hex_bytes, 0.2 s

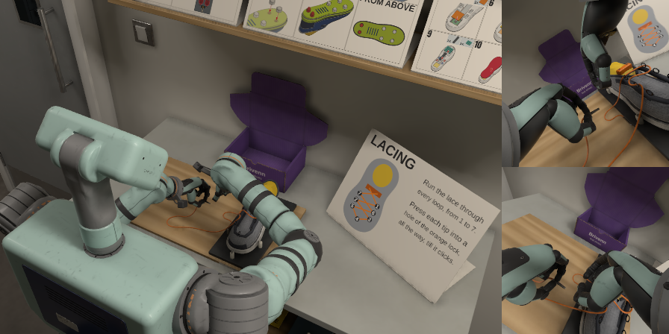R -90 1010 1034, -41 91 -1, 48 22 85, 4, tips 15 28 90, 15 51 91, 6 37 62. L -132 1034 1043, 37 93 5, -48 24 -84, 0, tips 15 -32 90, 16 -44 92, 6 -37 53. Base. Camera 1150, 0 65 76, 100 0 0

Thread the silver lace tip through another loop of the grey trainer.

7A286675283583E7E5F518008008008008008008008008008107F88178258EE7D0FFF800800800800800800800800800800800800
